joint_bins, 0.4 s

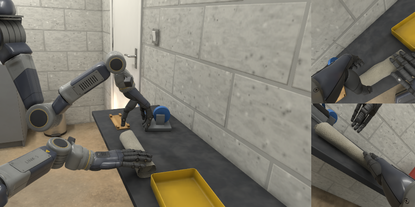R joints -84 -24 28 102 -55 -55 84, 420 -76 -9, 48 1 -88, 88 0 48, 29, tips 55 104 74, 27 143 97, 4 153 102, -18 145 97, -40 121 88. L joints -45 35 28 95 -24 -100 9, 488 42 119, -21 0 -98, -98 -1 21, 72, tips 15 -3 124, 21 -91 126, 4 -90 125, -13 -91 122, -27 -92 108. Torso joints 593. Base. Camera 257 -754 483, 34 88 -32, 94 -34 5

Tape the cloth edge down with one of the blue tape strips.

128 128 128 128 128 128 128 70 128 128 128 128 128 128 128 128 128 128 128 128 128 128 128 128 128 128 128 128 128 128 188 128 140 127 124 118 126 130 164 88 131 169 87 133 172 99 128 128 128 128
